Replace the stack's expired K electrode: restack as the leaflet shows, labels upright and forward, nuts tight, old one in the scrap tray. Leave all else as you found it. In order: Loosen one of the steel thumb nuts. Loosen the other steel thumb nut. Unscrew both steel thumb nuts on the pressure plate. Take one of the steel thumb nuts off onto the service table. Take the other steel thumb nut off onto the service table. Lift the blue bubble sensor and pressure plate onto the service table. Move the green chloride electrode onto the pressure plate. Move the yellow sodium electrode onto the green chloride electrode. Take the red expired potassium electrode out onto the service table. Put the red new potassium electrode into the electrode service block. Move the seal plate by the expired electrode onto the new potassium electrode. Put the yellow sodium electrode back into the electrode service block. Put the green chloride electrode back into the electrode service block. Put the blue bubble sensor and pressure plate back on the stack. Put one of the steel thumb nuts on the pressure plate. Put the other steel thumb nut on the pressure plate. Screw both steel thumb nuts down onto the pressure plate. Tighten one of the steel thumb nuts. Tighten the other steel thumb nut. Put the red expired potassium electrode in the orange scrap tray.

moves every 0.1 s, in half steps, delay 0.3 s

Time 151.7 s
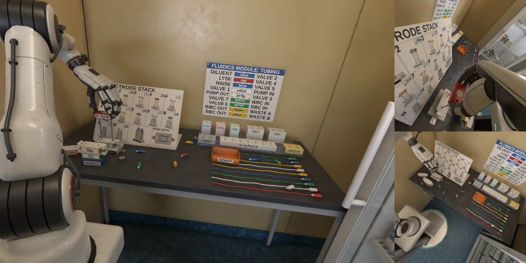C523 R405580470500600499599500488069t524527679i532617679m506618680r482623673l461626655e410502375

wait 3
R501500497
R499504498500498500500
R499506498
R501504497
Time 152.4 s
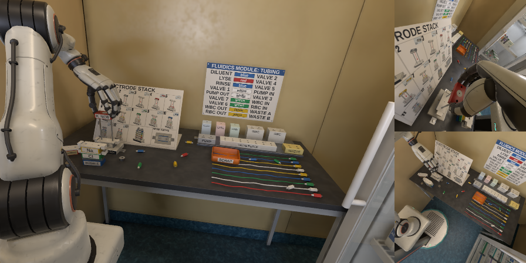C523 R404580470501600499599499488069t524527679i532617679m506618680r482623673l461626655e410502375

R502502496501500502500
hold
hold
hold
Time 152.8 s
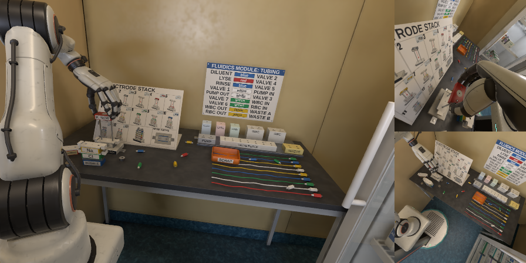C523 R404581470501600499599499489069t524527679i532617679m506618680r482623673l461626655e410502375

R501520497
R501544497
R501558497
R501558497
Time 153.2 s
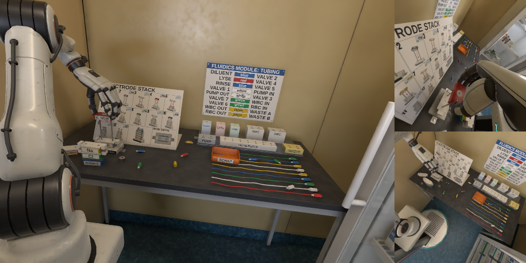C523 R404582470500600499599500489069t524527679i532617679m506618680r482623673l461626655e410502375

R502558496
R502556496
R502552496
R502544499
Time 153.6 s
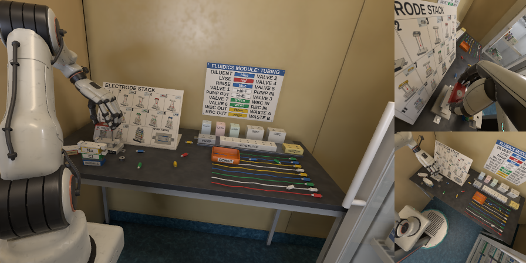C523 R404595470500600499599500489069t524527679i532618679m506618680r482623673l461626655e409504377

R501532497
R501518497
R501508497
hold
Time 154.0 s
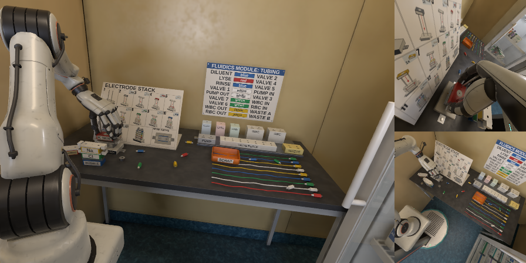C523 R404606470500600499599500489069t524527679i532618679m506618680r482623673l461626655e408506379

hold
Rt500507499i500496500m500497500
Rt501500500i500499500m500499500
Rt500499500i500501500m500501500r500501500l500501500
Rt500498500i500502500m500502500r500502500l500502499
Rt500498500i500502500m500502500r500503500l500503499
R503492498t500497500i500503500m500503500r500504500l499505498
R503466498t499490499i499508500m500508499r500508500l499510496
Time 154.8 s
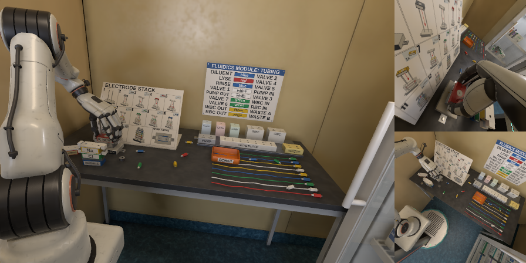C523 R404608470500600499599500489072t524526679i532619679m505620680r482624673l461626655e408506380

R503440498t498482498i499514499m500511498r500513500l499513495
R503424498t498483498i499513499m500510498r500512500l499514494
R502420499t499490499i499507499m500504499r500506500
R502418499i499500500m500499500r500500499l500504498
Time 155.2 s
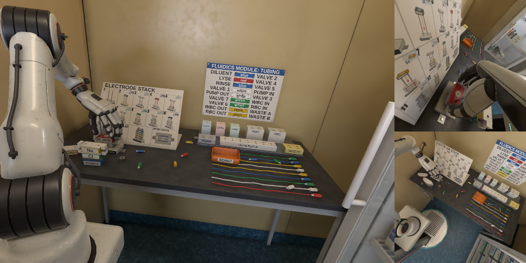C523 R404604470500600499599500489086t523519678i531626679m505626679r482631673l461629654e408506379

R501418497i499497500m500496500r500497500l500502499
R501418497i500496500m500496500r500496500l500501500
R501418497500494500500i500496500m500497500r500496500l499500500
R498440497500476500500i500496500r500496500l500498501
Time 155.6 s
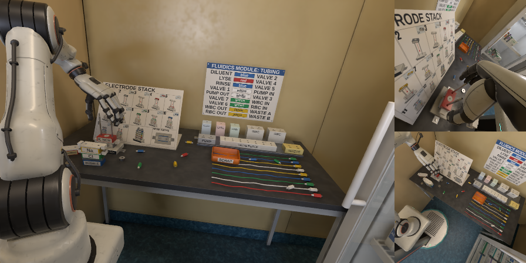C523 R404586470500600500599500489107t522505677i530635678m505632678r482639672l461638650e410503375

R494464494500456500500i500496500r500496500l500497501
R490488492500444500500r500495500l500496502
R490498492503438501500r500495500l500497501
R490502492503436501500l500497501
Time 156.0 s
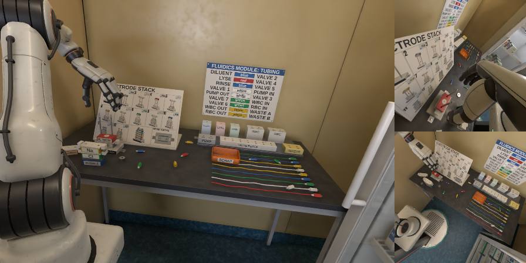C523 R403572470500600499600500501103t522505677i530630678m505628678r482634673l461637651e411500371

R489502490503436501500l500497501
R489504490503434501500l500497501
R489504490504436502500l500499501
R489502490504436502500
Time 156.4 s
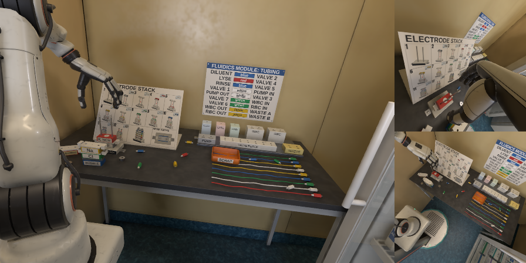C523 R401572469500600499589500546102t522505677i530628678m505628678r482629673l461632653e416493358

R489502490504436502500
R484506489506436501500
R476510484506436501500
R459518476504436500500
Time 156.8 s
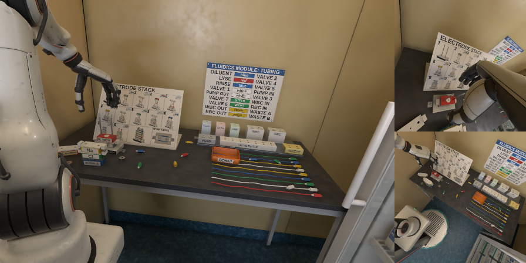C523 R398573467500600500557500582102t522505677i530628678m505628678r482629673l461631653e422489345

R443526470503438501500
R425538460504442502500
R418544457504450502500
R422558459504458502500
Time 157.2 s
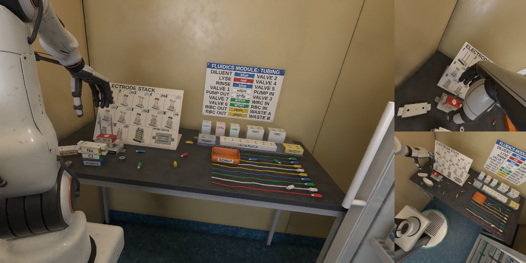C523 R391577464501600501511499599102t522505677i530628678m505628678r482629673l461631654e427488336

R430574464502466503500
R452590473500478504500
R473600484500486504500
R489588490
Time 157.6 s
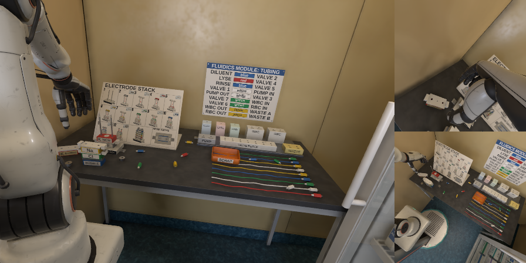C523 R374588456501600504475496597102t522505677i530628678m505628678r482629673l461631654e427488334

R497570495
R500538496
hold
hold
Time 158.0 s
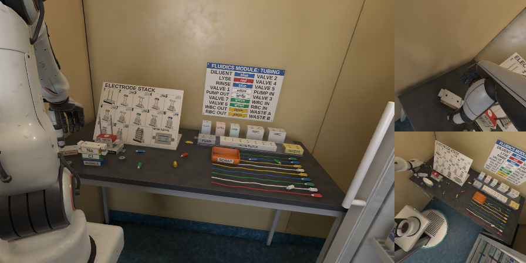C523 R369607453499600504467496594102t522505677i530628678m505628678r482628673l461631654e424489341

R502498499
hold
hold
R503498501
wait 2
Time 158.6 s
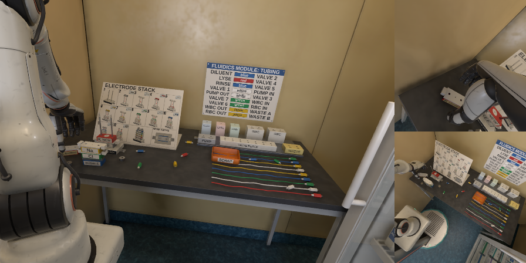C523 R369610453498600504467496594102t522505677i530628678m505628678r482628673l461631654e422489343

R502500499
hold
hold
R506512498500492500500t500504500i500494500m500494500r500494500l500491501
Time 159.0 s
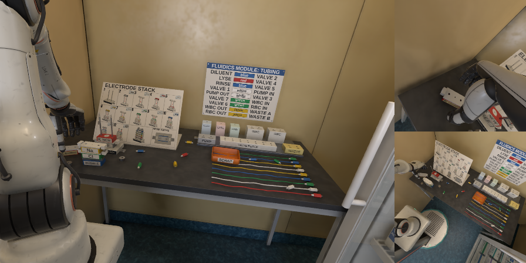C523 R369610453498600504467496594102t522505677i530628678m505628678r482628673l461631654e422489343

R511528498502488499500t500510500i500489500m500489500r500489500
R509536499502492499500t500511500i500488500m500488500r500489500l500493501
R504534500t500509500i500495500m500495500r500495500l500496500
R502520499t500502500i500497500m500497500r500497500
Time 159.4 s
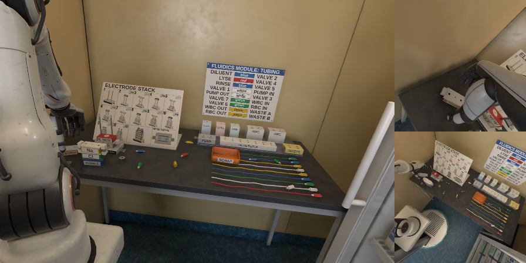C523 R369611453498600504465496594099t522506677i530626678m505626678r482627673l461628654e422489344

Rt500498500i500499500m500499500l500498500
Rt500504500i500496500m500497500
Rt500501500i500499500m500499500
Rt500504500i500498500m500499500
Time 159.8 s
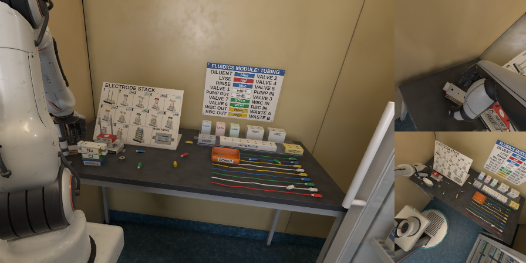C523 R370618453499600504461496592077t522517677i530616678m505616678r482617673l461619655e421490348

Rt499500500i500502500m500501500
Rt502521500i501493501m500492501
Rt502519500i502494501m499494502
Rt502519500i501494501m499494502
Rt502515499i500494501m500493501
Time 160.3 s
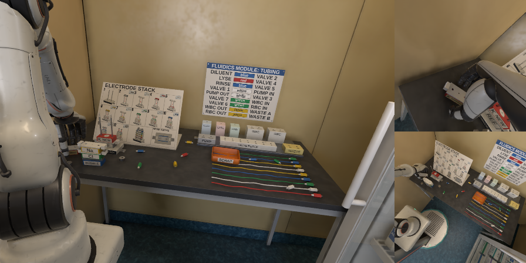C523 R370618453499600505461495592073t522519677i530613678m506614678r482615673l461618655e421490348

Rt501510500i500494501m500492501
Rt501507500i500493501m500491500
Rt500509498i499492500m500491499
Rt500512497i499491499m501490498
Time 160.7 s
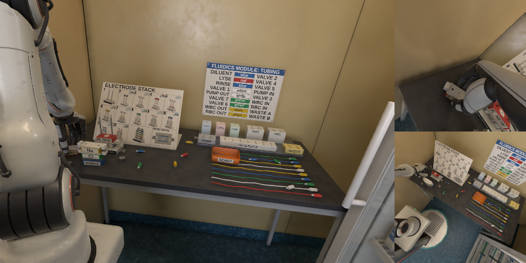C523 R370618453499600505461495592042t524543677i531606680m505606680r482615673l461618655e421490348

Rt499512497i499490499
Rt498513497
Rt497513496
Rt496514496
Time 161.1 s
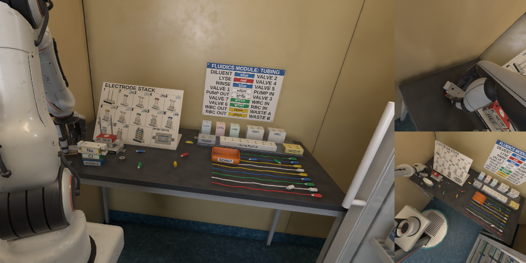C523 R370618453499600505461495592035t525545678i531601681m505600681r482615673l461618655e421490348

hold
R502498499
R502494499
R502488499
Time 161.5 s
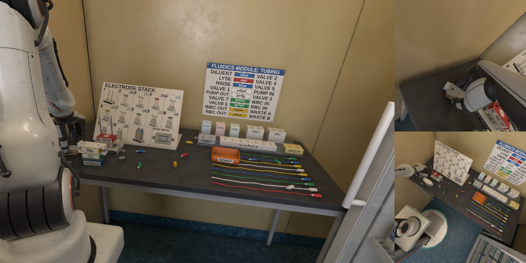C523 R370618453499600505462495592035t523544678i531600681m505600681r482615673l461618655e421490348

R502480499
R502480499
R502488499
hold
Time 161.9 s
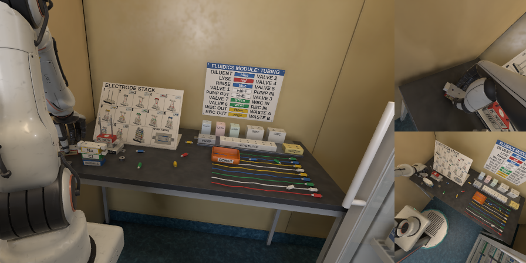C523 R370617453499600505462495592035t521544678i531600681m505600681r482615673l461618655e421490347

hold
R502468499
R503436501
R508412502500502500500
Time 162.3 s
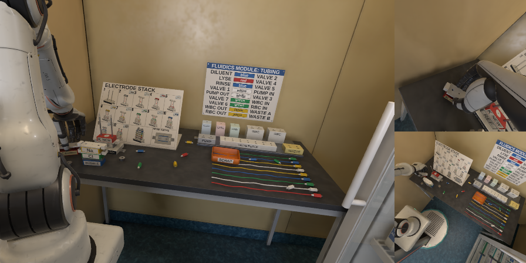C523 R370615453499600505462495592035t521544678i531600681m505600681r482615673l461618655e422490346

R517402504500506500500
R530400510500512500500
R544406517500516500500
R558418525499522498500
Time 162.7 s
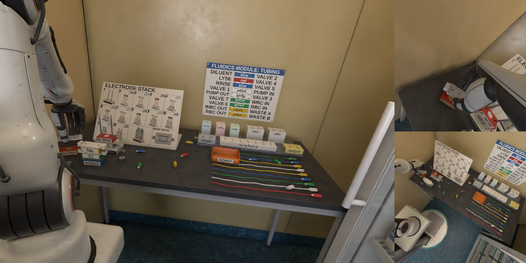C523 R370603453499600505462495592035t521544678i531600681m505600681r482615673l461618655e424488340

R570428529499528498500
R582438533502532499500
R585452534502534499500
R585464534502534499500
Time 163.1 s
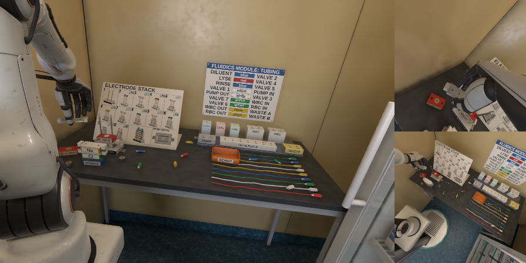C523 R379584457499600505473495596035t521544678i531600681m505600681r482615673l461618655e428488331

R581476531502532496500
R560506524502524496500
R532532513501512497500
R515530505501504497500
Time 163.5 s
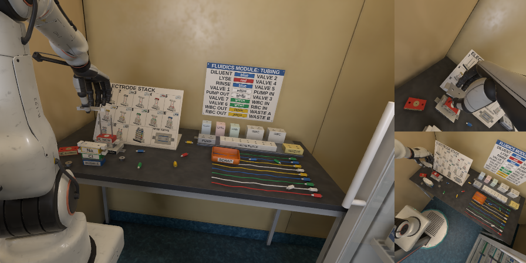C523 R396573464499600506497494600035t521544678i531600681m505600681r482615673l461618655e429488330

hold
hold
hold
R501500497500502500500
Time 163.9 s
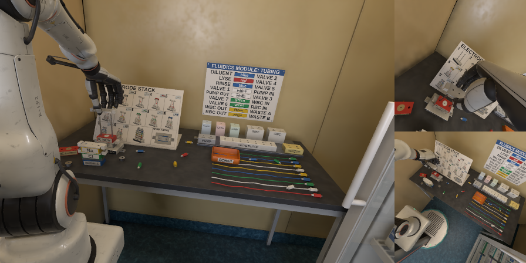C523 R404577468501600506509494599035t521544678i531600681m505600681r482615673l461618655e428488333

R502502499500504500500
R503504501500506500500
hold
hold
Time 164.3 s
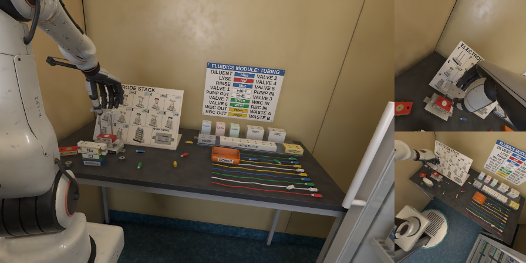C523 R404577468502600507509493599035t521544678i531600681m505600681r482615673l461618655e428488332

R503502498
R503508498
R502510499
R501506497
